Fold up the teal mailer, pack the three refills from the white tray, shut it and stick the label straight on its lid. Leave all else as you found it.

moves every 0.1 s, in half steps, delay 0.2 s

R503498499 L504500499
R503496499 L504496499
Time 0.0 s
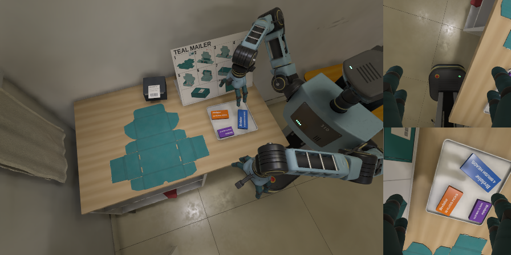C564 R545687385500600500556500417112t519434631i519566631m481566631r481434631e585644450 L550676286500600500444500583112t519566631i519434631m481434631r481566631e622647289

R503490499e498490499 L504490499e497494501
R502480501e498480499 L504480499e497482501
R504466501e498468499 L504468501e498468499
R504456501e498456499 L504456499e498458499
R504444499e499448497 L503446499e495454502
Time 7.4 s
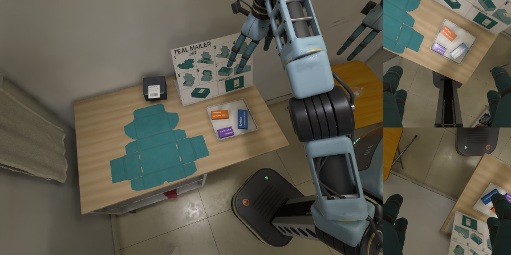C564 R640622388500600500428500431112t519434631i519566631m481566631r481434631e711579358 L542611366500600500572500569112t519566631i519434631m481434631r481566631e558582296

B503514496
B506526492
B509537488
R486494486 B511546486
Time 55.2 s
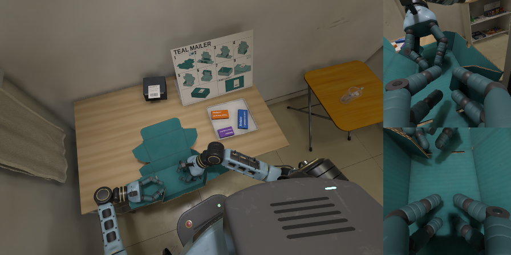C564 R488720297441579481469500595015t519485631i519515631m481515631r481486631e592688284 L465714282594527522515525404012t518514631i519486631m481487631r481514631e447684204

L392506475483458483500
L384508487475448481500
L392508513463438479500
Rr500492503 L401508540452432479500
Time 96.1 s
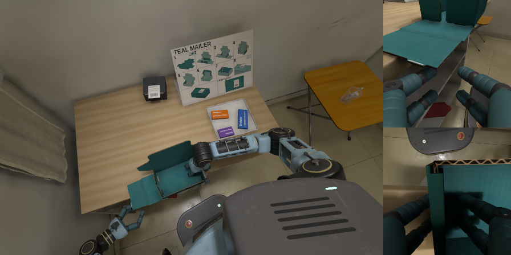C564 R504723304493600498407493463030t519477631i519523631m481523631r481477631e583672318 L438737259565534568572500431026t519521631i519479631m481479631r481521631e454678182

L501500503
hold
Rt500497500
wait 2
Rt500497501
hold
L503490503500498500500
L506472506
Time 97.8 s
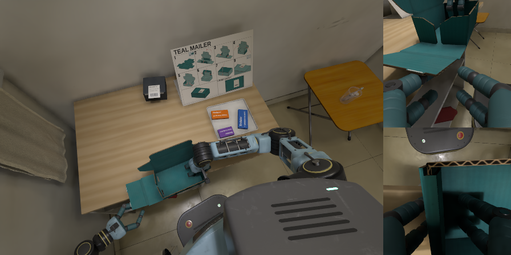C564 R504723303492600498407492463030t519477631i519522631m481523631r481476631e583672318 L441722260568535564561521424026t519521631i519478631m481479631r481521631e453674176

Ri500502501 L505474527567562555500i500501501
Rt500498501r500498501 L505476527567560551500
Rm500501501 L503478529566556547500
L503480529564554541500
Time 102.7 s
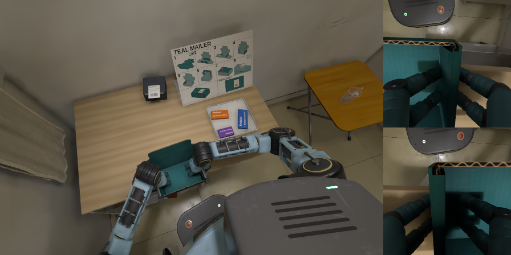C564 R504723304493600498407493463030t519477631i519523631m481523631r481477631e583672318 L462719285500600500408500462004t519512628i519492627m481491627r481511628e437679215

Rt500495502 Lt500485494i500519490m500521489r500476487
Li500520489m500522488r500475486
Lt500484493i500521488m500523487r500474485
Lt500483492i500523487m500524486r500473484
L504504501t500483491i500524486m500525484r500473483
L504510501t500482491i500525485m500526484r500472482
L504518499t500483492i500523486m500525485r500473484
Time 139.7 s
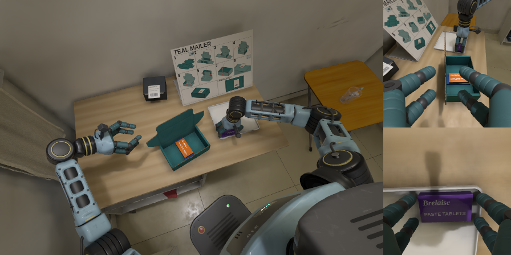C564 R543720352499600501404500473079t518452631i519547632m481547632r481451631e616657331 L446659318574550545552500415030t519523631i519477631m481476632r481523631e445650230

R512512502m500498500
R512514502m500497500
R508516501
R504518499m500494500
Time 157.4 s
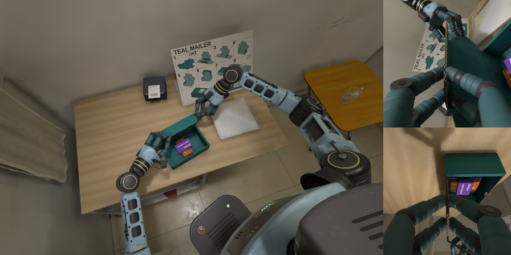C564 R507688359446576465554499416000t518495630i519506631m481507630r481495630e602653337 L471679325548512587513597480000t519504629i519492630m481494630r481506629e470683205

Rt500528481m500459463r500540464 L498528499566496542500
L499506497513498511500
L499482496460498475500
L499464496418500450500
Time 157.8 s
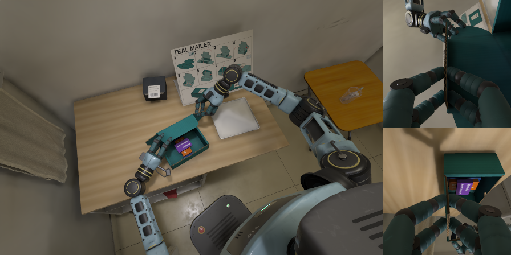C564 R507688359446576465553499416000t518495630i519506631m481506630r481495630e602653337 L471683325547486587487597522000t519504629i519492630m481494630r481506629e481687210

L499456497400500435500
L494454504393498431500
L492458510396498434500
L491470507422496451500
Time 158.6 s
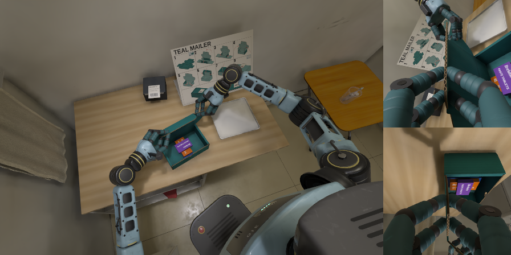C564 R507688359446576465554499416000t518495630i519506631m481506630r481494630e602653337 L470675327552532579535577446000t519504629i519492630m481494630r481506629e457674210

Lt500473482
hold
Lt500485492i500524486m500523486r500478487
Lt500500499i500499500m500499500r500499500
Lt500502500i500498500m500498500r500502500
Lt500504500i500496500m500496500r500504500
Lt500512500i500490500m500490500r500511500
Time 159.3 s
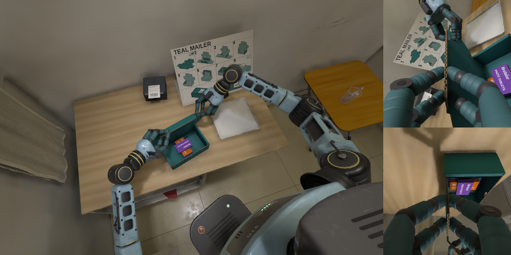C564 R507688359446576465554499416000t518495630i519507631m481506630r481494630e602653337 L470675327552533579535576445000t519506630i519491630m481492630r481507630e457674210

Lt500516501i500485500m500486500r500515501
Lt500512501i500490500m500489500r500511501
R501498498 Li500495501
hold
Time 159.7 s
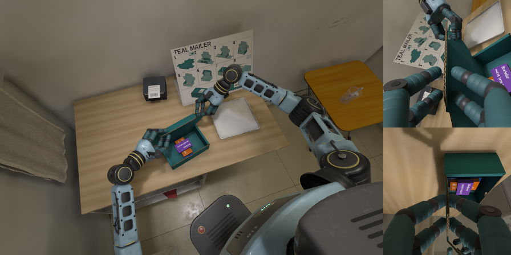C564 R507688359446576465553499415000t518495630i519507631m481506630r481494630e602653337 L470675326552533579535576445022t519519630i519480630m481482631r481518630e457674210

Rt500527482i500458461m500459462
hold
Lm500500501
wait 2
L487490476
L474482455502502501500
L462478444506508508500
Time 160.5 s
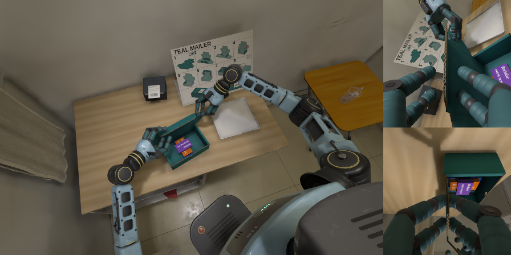C564 R507688359446576465553499415000t518495630i519506631m481506630r481494630e602653337 L470675326552533579535576445028t519521631i519477631m481478631r481521631e457674209

L461480448513518517500
L463490466526534535500
L467500484536548549500
L472506496545560560500
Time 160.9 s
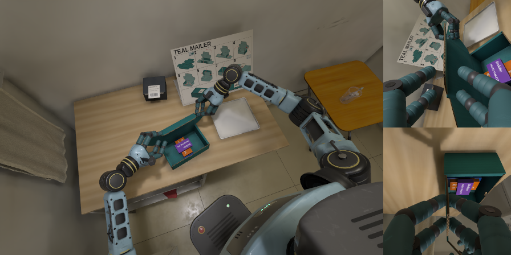C564 R507688359446576465553499415000t518495630i519506631m481506630r481494630e602653337 L464672319555533577528580446028t519522631i519477631m481478631r481521631e454672205

L475508504549566566500
L477508505552568569500
L477508505551568571500
L477508505551568571500
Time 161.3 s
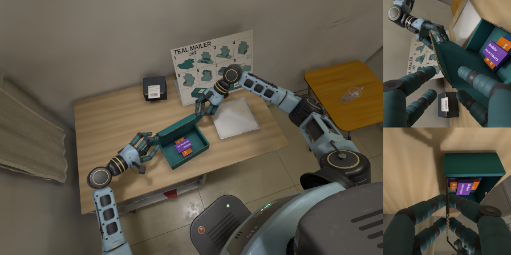C564 R507688359446576465553499415000t518495630i519506630m481506630r481494630e602653337 L460673318567535566486593465028t519522631i519478631m481478631r481521631e452669214

L477506505551568571500
L477506505551568571500
L477506505551568571500
L479508505551568571500
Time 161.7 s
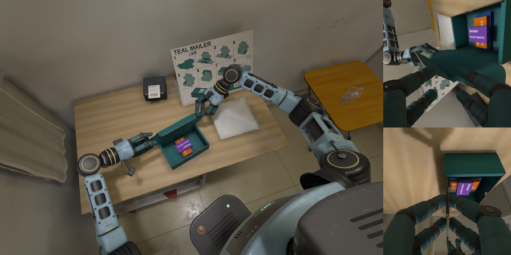C564 R507688359446576465553499415000t518495630i519506631m481506630r481494630e602653337 L456675319573545551445584505028t519522631i519478631m481478631r481521631e450662225

L479508505551568571500
L479508505550568570500
L480508503550566570500
L485512505545560565500
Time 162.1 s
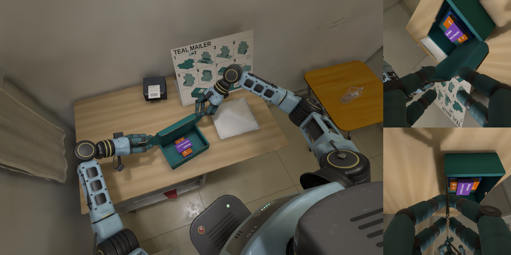C564 R507688359446576465553499415000t518495630i519506631m481506630r481494630e602653337 L452677320570560539429551549028t519522631i519478631m481478631r481521631e448655231

L494518506540552554500
L507528511528538540500
L518536515520526528500
L528546518
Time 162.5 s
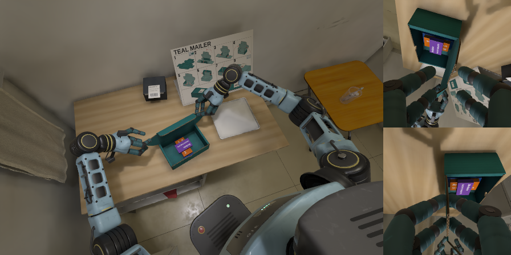C564 R507688359446576465553499415000t518495630i519506631m481506630r481494630e602653337 L450679321559574534439512579028t519522631i519478631m481478631r481521631e448653233

L531548519
L527536514
hold
L506506500500500500500
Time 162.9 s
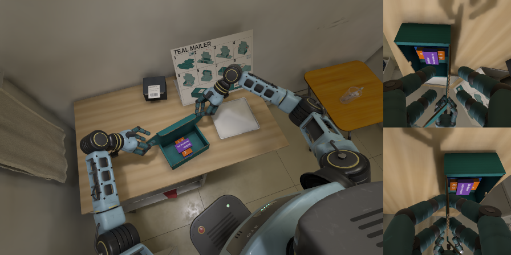C564 R507688359446576465553499415000t518495630i519506631m481506630r481494630e602653337 L454687324555577534446502584028t519522631i519478631m481478631r481521631e450655234

hold
hold
hold
Lt500496501i500506500m500506500r500496501
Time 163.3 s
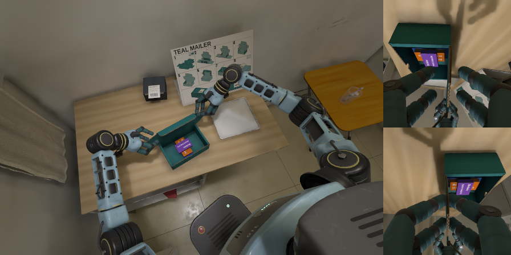C564 R507688359446576465553499415000t518495630i519506631m481506630r481494630e602653337 L455688325555577534446502584028t519522631i519478631m481478631r481521631e450656234

hold
Rt500526483i500458460m500459461 Lt500495500m500506500
Lt500494500i500506500m500506500r500495500
Lt500494500i500506500m500506500r500494500
Lt500494500i500506500m500506500r500494500
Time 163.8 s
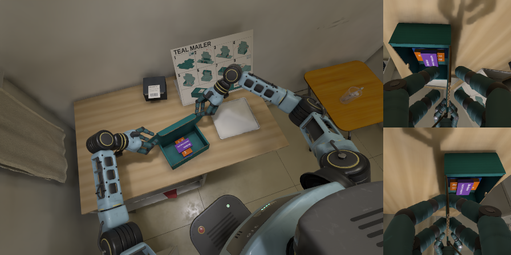C564 R507688359446576465553499415000t518494630i519506630m481506630r481494630e602653337 L455688325555577534446502584016t519516631i519483631m481484631r481517631e450656234

Lt500494500i500506500m500506500r500494500
Lt500494500i500506500m500506500r500494500
Lt500498500i500506500m500506500r500494500
Li500506500m500505500r500494500
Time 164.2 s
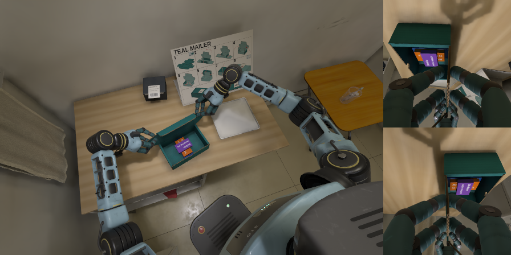C564 R507688359446576465553499415000t518494630i519506630m481506630r481494630e602653337 L455688325555577534446502584003t519509632i519490631m481491631r481510631e450656234

Lt500492496i500510495m500510495r500490495
Lt500479488i500526483m500527482r500473482
Lt500469479i500538467m500540466r500460466
Lt500468477i500541462m500542461r500459462
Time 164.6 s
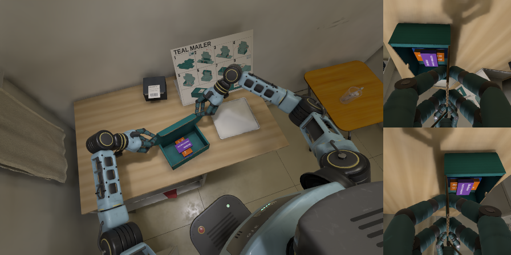C564 R507688359446576465553499415000t518494630i519506630m481506630r481494630e602653337 L455688325555577534446502584000t519508631i519494631m481493631r481507631e450656234

Lt500470478i500540463r500459463
Lt500470479m500541462
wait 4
R503498492500512500500 L504498495500488500500e495506483
R507498486500534500500 L508498488500466500500
R510498478501558498500 L515498482499440502500
R511498470501578498500 L523498476499422502500
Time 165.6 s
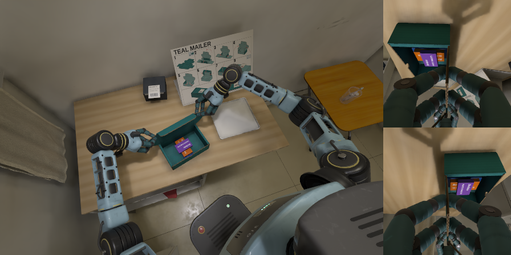C564 R507688359445576466551499414000t518494630i519506630m481506630r481494630e604653337 L455688325554577535443502582000t519506630i519494631m481494631r481506630e450657232

R510496465501588498500 L528498476499412502500
R507498462500592500500 L531498479500408500500
R501498462500592500500 L533498484500406500500
R494498462500592500500 L534498489503406499500
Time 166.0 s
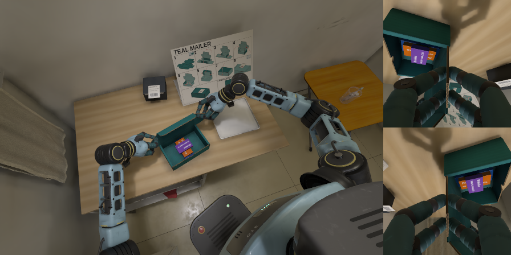C564 R509688355437578492512499401000t518494630i519506630m481506630r481494630e616652334 L458688322534578553415501553000t519506630i519495630m481494631r481506630e449664218

R489498464500594500500 L536498494502406501500
R486498468499596502500 L537498498502406501500
R483498469501592503500 L535498502502410501500
R483500471504586506500 L535500502508414501500
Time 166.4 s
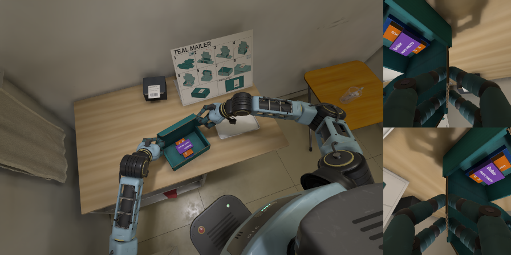C564 R508688350442578523463500407000t518494630i519506630m481506630r481494630e615657332 L462688321503578563400500504000t519506630i519495630m481495630r481506630e453669214

R487504470509576510500 L534504499513424505500
R492508468516566514500 L534508493521436507500
R499510466522554521500 L534512489528448512500
R502514463527544524500 L532516482533458516500
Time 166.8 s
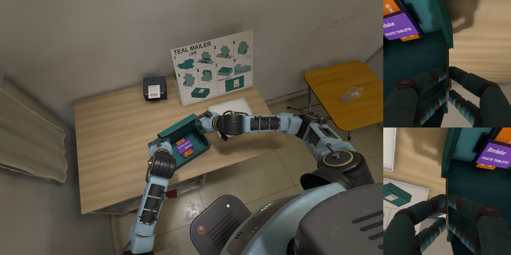C564 R506689347456575549426500433000t518494630i519506630m481506630r481494630e603666328 L466689321473575561409500459000t519506630i519495630m481494631r481506630e461675219

R507518462531534526500 L531520479538468520500
R511524463535524527500 L528524476540478520500
R514528467539514528500 L524530473543488523500t500471480m500541462
R518532468541504527500 L521534471542496525500
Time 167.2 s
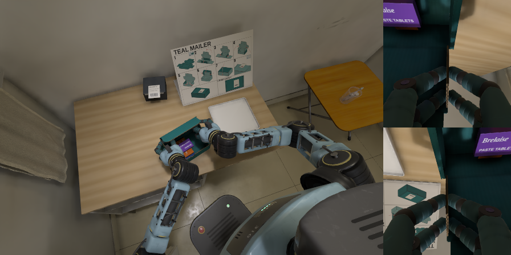C564 R507691342461560570412498453000t518494630i519506630m481506630r481494630e601673322 L470691318453560564420502439000t519506630i519495630m481494631r481506630e467680215

R519536471544498526500 L518538472543502530500
R518538472545494524500 L516540472540506531500
R517538476547490523500 L514542473539508533500
R516540478548488521500 L510544476537510534500
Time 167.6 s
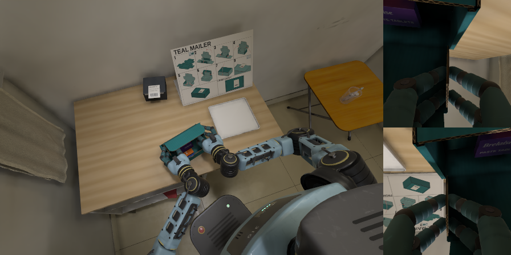C564 R509695338456537582411494455000t518494630i519506630m481506630r481494630e606675318 L473695315444537574422506438000t519507630i519495630m481494631r481506630e469683205

R515534482539490516500 L509538480530510530500
R509522486526492509500 L507526487518508521500
R505508493 L505514493
hold
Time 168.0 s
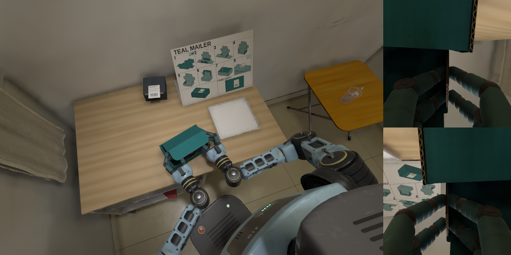C564 R512701335449512585414496450000t518494630i519506630m481506630r481494630e609677315 L475700311443512581418504442000t519506630i519495630m481495630r481506631e470683200

hold
R499498497
Lt500477487i500533475m500534474r500466475
Lt500492496i500513493m500513493r500487493
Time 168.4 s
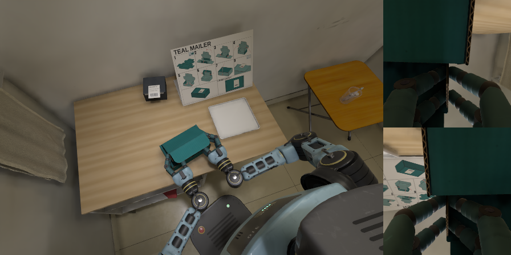C564 R512701334448508585415497448000t518494630i519506630m481506630r481494630e609677315 L475701311444508582417503444000t519507630i519495630m481494631r481507631e470683199

Lt500501500i500499500m500499500r500501500
Lt500503500i500497500m500497500r500503500
Lt500504500i500495500m500495500r500504500
Lt500514500i500484500m500484500r500513499
L498502499500500500500t500516500i500486500m500486500r500515499
Lt500515499r500512499
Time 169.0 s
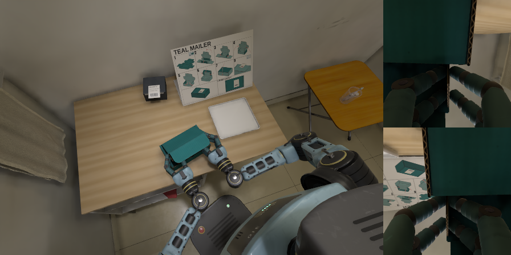C564 R512701334448508585415497448000t518494630i519506630m481506630r481494630e609677315 L475701311444508583417503444005t519512631i519491631m481491631r481512631e470683199

Lt500504500r500504500
Lt500498500
hold
Lt500497500r500499500
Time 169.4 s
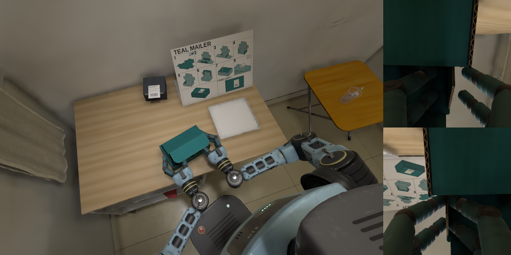C564 R512701334448508585415498448000t518494630i519506630m481506630r481494630e609677315 L475701311444508583417503444032t519526631i519478631m481478631r481524631e470683200

hold
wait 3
L514496479t500512500i500488500m500488500r500511500
L523496459498500499500
L507496439489502494500
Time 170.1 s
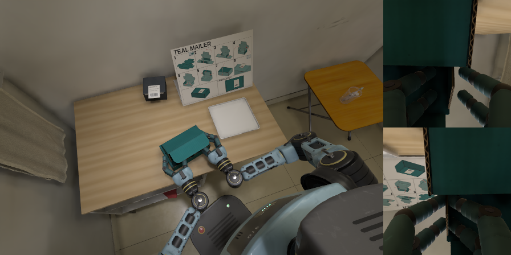C564 R512701334448508585415498448000t518494630i519506630m481506630r481494630e609677315 L475701311444508583417503444029t519522631i519478631m481478631r481523631e470683199

L476494430477502488500t500504500i500495500m500495500
L437492427460504480500
L413488429446508473500e409416434
L417476446437514469500e399402456
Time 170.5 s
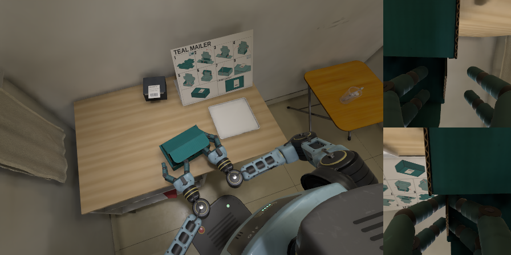C564 R512701334448508585415498448000t518494630i519506630m481506630r481494630e609677315 L474701302445517582417502444051t519534631i519467631m481467631r481533631e465679190

L438460466431522472500
L466446488429530473500
L487434506426538474500
L499428515424542475500
